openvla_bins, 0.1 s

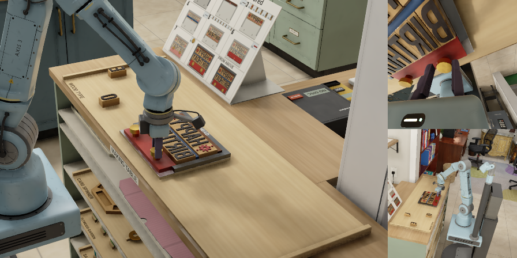R -83 53 1496, -4 86 51, 18 50 -84, 35. Camera 860, 3 -86 -51

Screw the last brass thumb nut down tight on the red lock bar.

130 127 128 129 95 108 125
